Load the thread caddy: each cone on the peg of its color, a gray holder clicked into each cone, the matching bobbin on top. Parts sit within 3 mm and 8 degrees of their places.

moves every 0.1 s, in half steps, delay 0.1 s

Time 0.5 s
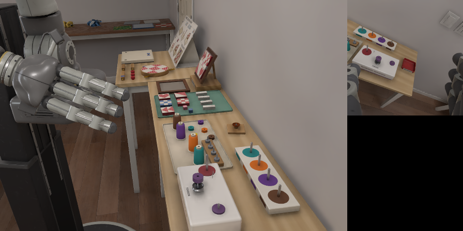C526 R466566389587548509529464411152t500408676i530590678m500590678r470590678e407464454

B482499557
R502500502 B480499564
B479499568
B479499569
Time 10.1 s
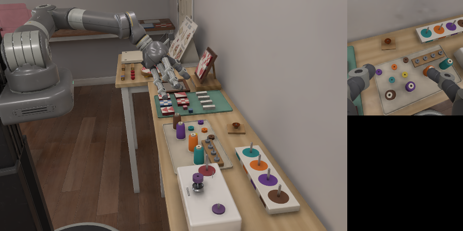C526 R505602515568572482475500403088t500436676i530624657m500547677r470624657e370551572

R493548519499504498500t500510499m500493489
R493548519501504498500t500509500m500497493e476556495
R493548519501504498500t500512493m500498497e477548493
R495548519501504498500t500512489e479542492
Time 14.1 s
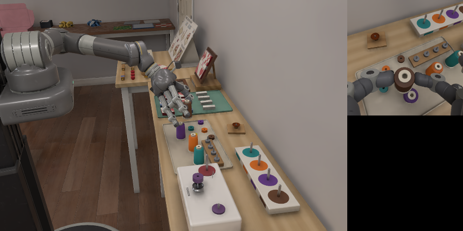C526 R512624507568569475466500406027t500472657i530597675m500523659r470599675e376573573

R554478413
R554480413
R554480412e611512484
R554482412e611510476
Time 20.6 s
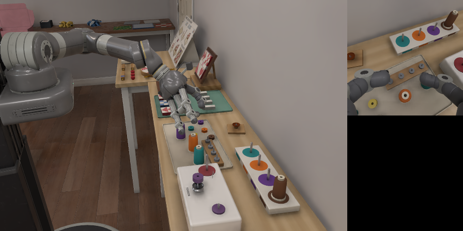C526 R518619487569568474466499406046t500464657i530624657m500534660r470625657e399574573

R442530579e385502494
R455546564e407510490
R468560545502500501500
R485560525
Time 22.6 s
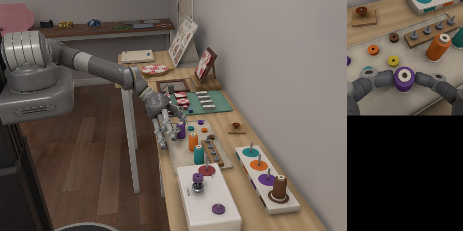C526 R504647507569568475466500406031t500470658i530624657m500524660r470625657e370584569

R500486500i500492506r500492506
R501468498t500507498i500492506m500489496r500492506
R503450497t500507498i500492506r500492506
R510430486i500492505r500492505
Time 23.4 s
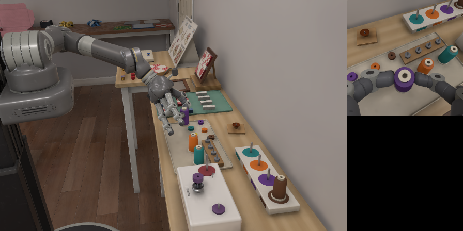C526 R509628501567569473464499407027t500472657i530606670m500523660r470606671e381570574

R568468424501508498500i500492504r500496502e612498494
R568472422498508499500e612500486
R569474424498508499500i500496502r500498501e610496477
R568476424501508498500
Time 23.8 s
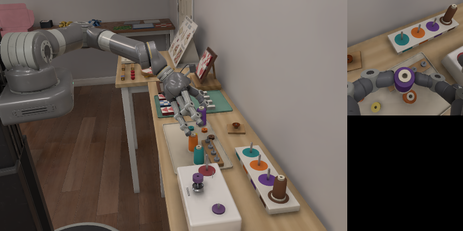C526 R524621484566569469458499409027t500472657i530597675m500523660r470599675e406568572

R568478422501508498500
R568480422501508498500
R570482422501508498500
R570484424500508500500e589498451
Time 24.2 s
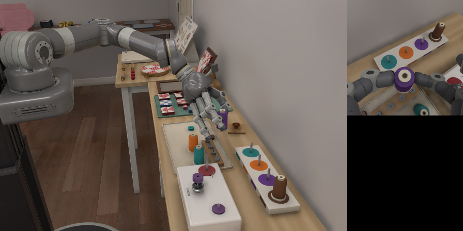C526 R539616467564569465452500412027t500472657i530595676m500523660r470598675e430564565

R570484422500508500500e584502447
R570488422499508498500e582498438
R570494422499508498500e576494437
R568504424501508498500e571506433
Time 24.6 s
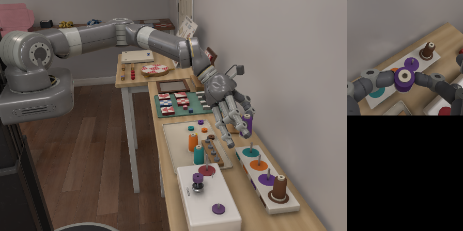C526 R555613449561569461447499415027t500472657i530595676m500523660r470598675e450563552

R564518429501506498500
R545550452499504498500
R521580479
R507576498e500552492
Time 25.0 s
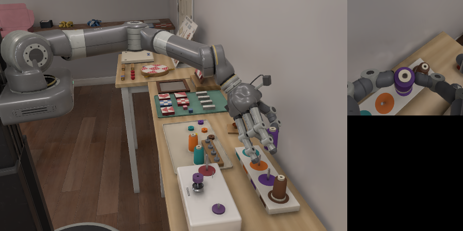C526 R568618434559569458443499418027t500472657i530595676m500523660r470598675e463566538

R501554504e494544498
R498528501
R499510502
hold
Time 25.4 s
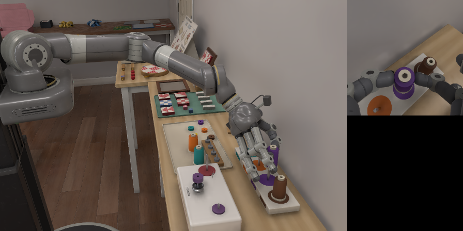C526 R569630433560568458443500418027t500472657i530595676m500523660r470598675e463574537

hold
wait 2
R499498502
hold
hold
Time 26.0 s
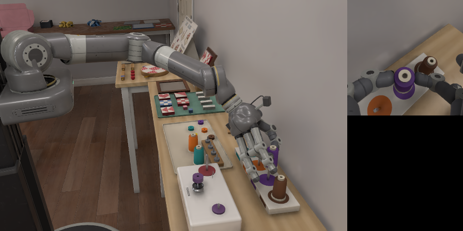C526 R569630433560568458443500418027t500472657i530595676m500523660r470598675e463574537

hold
R496502499
R495506496
R495518496
R497530497
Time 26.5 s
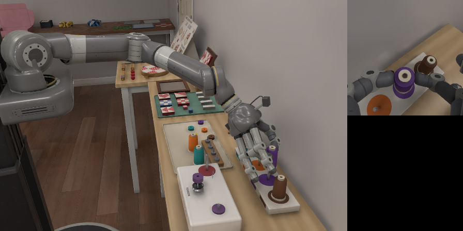C526 R568630433560568458443500418027t500472657i530595676m500523660r470598675e463575537

R500538500
R500538500
R500532500e497524497
R499524502e497520497
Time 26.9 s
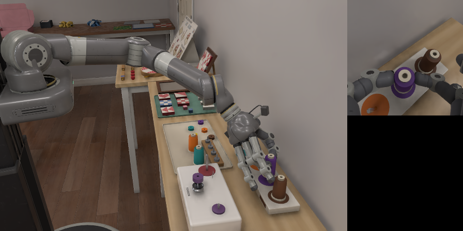C526 R568638433560568458443500418027t500472657i530595676m500523660r470598675e463579536

R498514501e499512498
Re500500500
hold
hold
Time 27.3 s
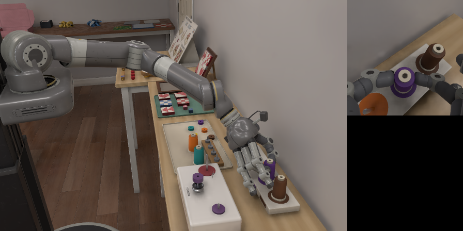C526 R568642433560568458443500418027t500472657i530595676m500523660r470598675e462582536

R500500500t500505499m500491496r500499500
R500502500t500502500m500497499
R500500500t500499500m500501500r500501500
R501494498t500498500m500502500r500501500
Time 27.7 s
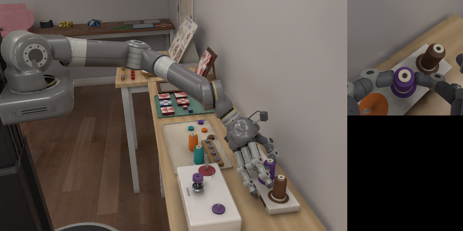C526 R568642433560568458443500418028t500472658i530595676m500523660r470597676e462582536

R501480498t500496499m500503499
R500462500t500495500m500504500e503480503
R499436502t500493500i500514493m500508500r500513492e505464505
R499414502t500495500i500520489m500507500r500515491e503444511
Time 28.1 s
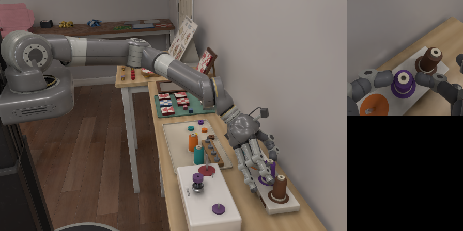C526 R568637433560568458443500418034t500469657i530595676m500527660r470598675e463579536

R491404508i500520488r500516490e501440513
R480408517502498501500i500516489r500514490
R460432538500494500500t500500501i500511491r500510492
R440458558500492500500i500507494r500507494
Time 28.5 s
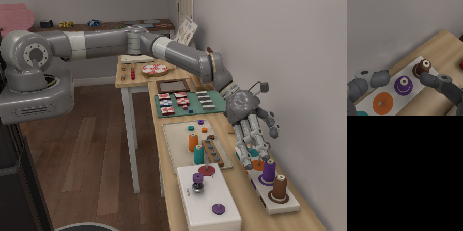C526 R566618435560568459444500417046t500464657i530617664m500533660r470616664e462567540

R428482569499490502500i500504496r500505496e433486566
R425498572499490502500e429502561
R426510570500490500500
R428516571502490501500r500502498
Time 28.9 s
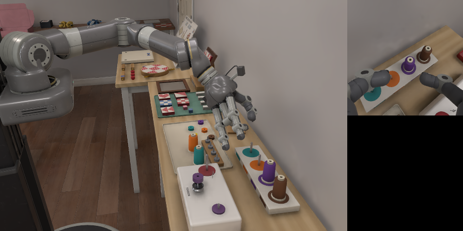C526 R551612449563568463450500414046t500464658i530624657m500534660r470623659e448563554

R426522570501490502500
R428522571499490502500
R426526570499490502500e404522543
R428528569500490500500e400526538
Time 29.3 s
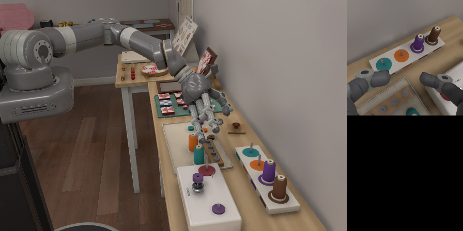C526 R535616465566568468456500410046t500464658i530624657m500534660r470625657e429564565

R431530568502490501500e399524532
R434538564501492502500
R446556551499494502500
R463568535500494500500
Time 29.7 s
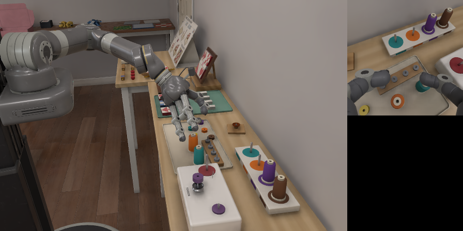C526 R520623480568568473463500407046t500464658i530624657m500534660r470625657e407571572

R483562516
R495548503
R500528500
hold
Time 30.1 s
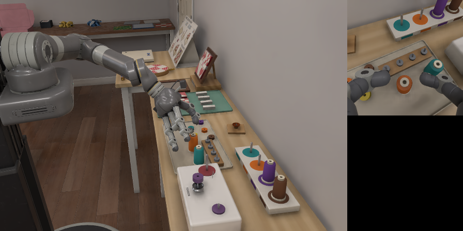C526 R515635485569568475465500406046t500464658i530624657m500534660r470625657e397581572

hold
hold
R501520498499500502500t500503500m500496500
R499538498m500495500e503510497
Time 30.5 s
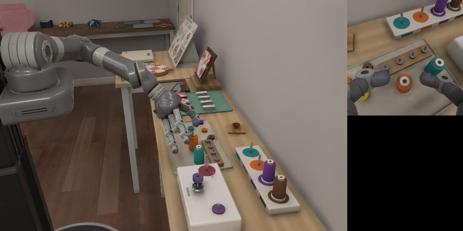C526 R515637485569568475465500406046t500464658i530624657m500534660r470625657e397581571

R499542498t500503500m500495500e507502498
R498538499500498500500t500506500m500495500e505504497
R498528499m500495500e504502499
R500516500t500505500m500495500e506494502
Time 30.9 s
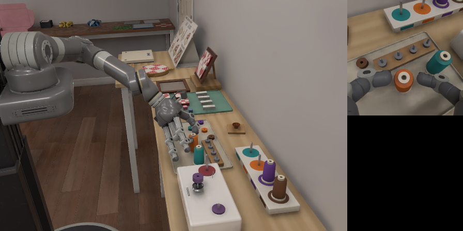C526 R515645484568569475466500406037t500468658i530624657m500528660r470625657e398583571

Rt500504500m500495500
Rm500499500
Rt500500498i500499501m500496498r500499501
Rt500503497i500495504m500492496r500493506
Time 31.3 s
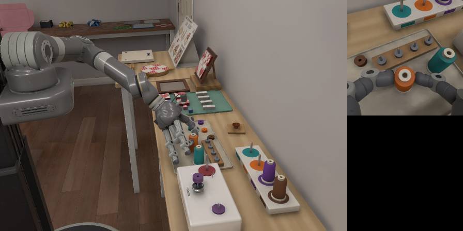C526 R515647484568569475466500406029t500472659i530624657m500524660r470625657e399582571

R500496500t500505496i500493506m500488494
R500486500i500492506m500490496r500493506
R500468500t500507498i500492506m500489496r500492506
R503452497500502500500i500492506r500492506
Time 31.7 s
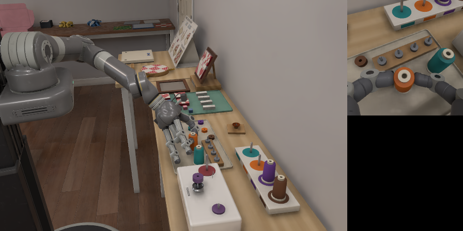C526 R515646484568569475466500406027t500472657i530618662m500522659r470618662e399581571

R521438485500504500500i500492505r500492506
R543430473500506500500i500492505r500492505
R563436462500508500500i500492505r500493505e586420489
R575446455500510500500i500492504r500495503e598426478
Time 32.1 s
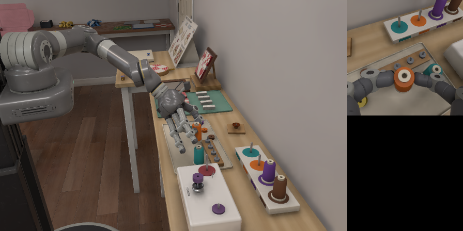C526 R519633482568569473463500407026t500472657i530608668m500522659r470609669e407570572

R579452450500512500500i500492504r500496502
R579456450500512500500i500493504r500500499
R581458450501512498500r500499501
R583462449501512498500i500495503r500496502
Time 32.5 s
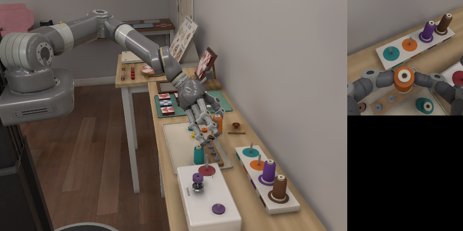C526 R536622471565569468456500410026t500472657i530599673m500522659r470603673e427555566

R583466449498512499500
R583470449498512499500r500500499e572488452
R583484449501512498500r500499500
R578506452501512498500r500497501
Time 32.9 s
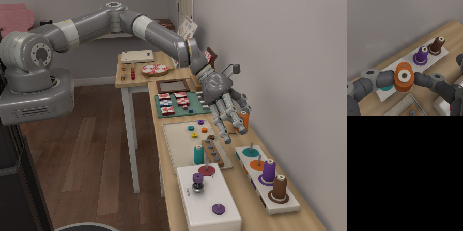C526 R555614459562569462448499415026t500472657i530595676m500522659r470600674e445549555

R551546469500508500500
R522578488r500495502
R504576501e506558500
R497554503
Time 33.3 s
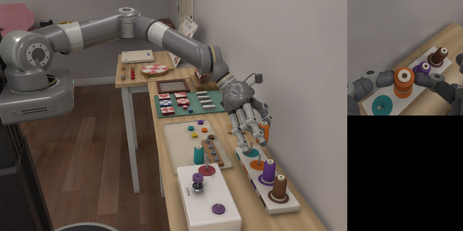C526 R567623451559569458442499418026t500472657i530595676m500522659r470597675e456555547

R498530501
hold
hold
hold
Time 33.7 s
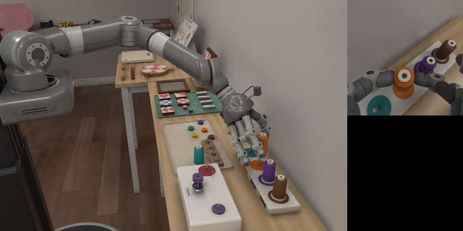C526 R567630451559569458443500418026t500472657i530595676m500522659r470595676e456561547

R496500501
R494504500
R496516501
R500530500
R500538500
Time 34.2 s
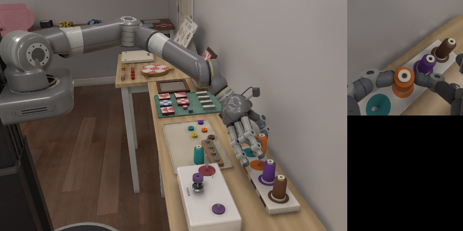C526 R566632452559569458443500418026t500472657i530595676m500522659r470595676e455562547

R500540500
R500532500
R500524500
R500514500
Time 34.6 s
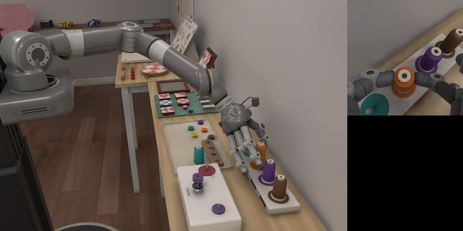C526 R566640452559569458443500418026t500472657i530595676m500522659r470595676e456567546

hold
hold
R498500499t500505498m500491497
Rt500502499m500497499
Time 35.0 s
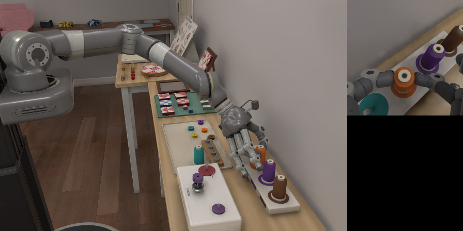C526 R566641452559569458443500418026t500472657i530595676m500522659r470595676e456568546

R500500500t500499500m500501500
R500496500t500498500m500502500
R500482500t500496500m500503500e497496503
R500462500t500495500m500504499
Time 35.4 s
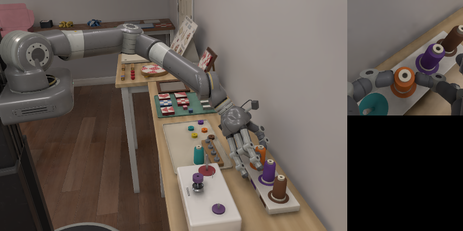C526 R566641451559569458443500418030t500471658i530595676m500525660r470595676e456568546

R499436502t500492500i500515492m500509499r500514493
R496416501t500495500i500520489m500507500r500520489
R474414505500502500500i500520488r500522486
R451424513500504500500i500515489r500515489e459446534
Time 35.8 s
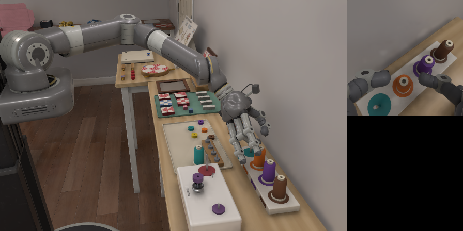C526 R565626452559569458443500418044t500464657i530610668m500532660r470610669e455560548

R427446521500506500500t500500501i500511491r500511491e444464544
R410468524500508500500
R404484524500510500500i500505496m500501500
R402494524498510499500r500502498
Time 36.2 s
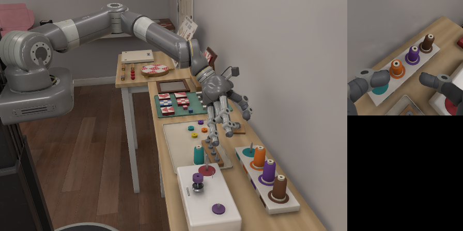C526 R548615457558568456439501421045t500464658i530623659m500533660r470623658e443550557

R401504526498508499500
R403512526499508502500e415506542
R408530524499508502500
R422548519500508500500
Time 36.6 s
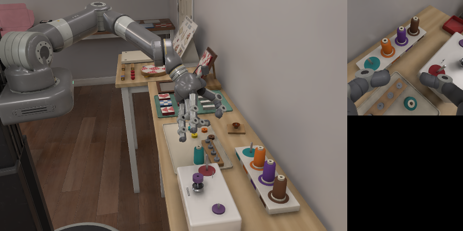C526 R526616462556568452434500425046t500464658i530625657m500534660r470624657e425550566

R451570511
R480584503499502502500
R498574499
R500552500
